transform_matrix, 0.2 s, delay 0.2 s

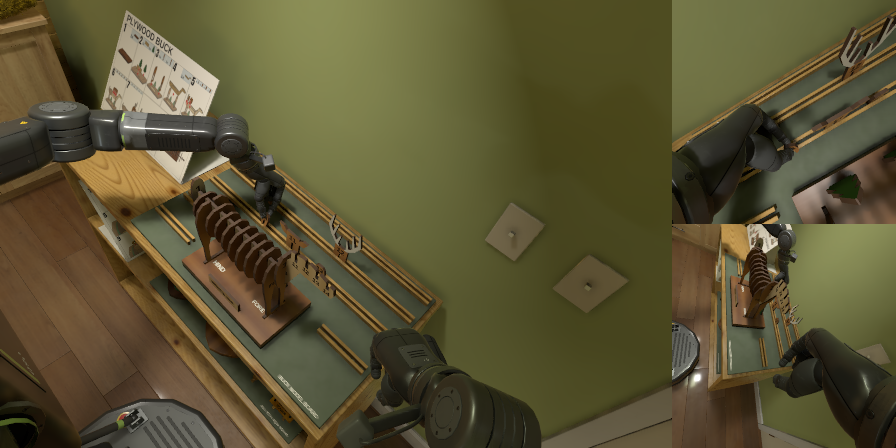R 375 -352 1155, 0 0 -100, 58 82 0, 5, tips 15 32 125, 16 61 125, 6 44 74, -10 41 66, -21 39 60. L 581 117 933, -32 -24 -92, -95 8 31, 0, tips 15 -37 124, 16 -54 125, 6 -44 66, -10 -41 59, -21 -41 53. Base. Camera 145 -382 1703, 54 36 -76, 68 -72 14
right matrix: -0.817 0.577 0.001 0.375 0.577 0.817 -0.002 -0.352 -0.002 -0.001 -1.000 1.155; gripper: 0.005; thumb: 0.015 0.032 0.125; index: 0.016 0.061 0.125; middle: 0.006 0.044 0.074; ring: -0.010 0.041 0.066; little: -0.021 0.039 0.060
left matrix: -0.002 -0.949 -0.316 0.581 -0.967 0.083 -0.241 0.117 0.254 0.305 -0.918 0.933; gripper: 0.000; thumb: 0.015 -0.037 0.124; index: 0.016 -0.054 0.125; middle: 0.006 -0.044 0.066; ring: -0.010 -0.041 0.059; little: -0.021 -0.041 0.053
base: 0.000 0.000 0.000

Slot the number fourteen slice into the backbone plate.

right matrix: -0.817 0.577 0.001 0.375 0.577 0.817 -0.003 -0.352 -0.003 -0.001 -1.000 1.155; gripper: 0.006; middle: 0.007 0.044 0.073
left matrix: -0.237 -0.914 -0.330 0.572 -0.929 0.313 -0.200 0.095 0.286 0.259 -0.923 1.014; thumb: 0.015 -0.042 0.123; index: 0.017 -0.049 0.123; middle: 0.006 -0.045 0.065; ring: -0.010 -0.042 0.058; little: -0.021 -0.040 0.053
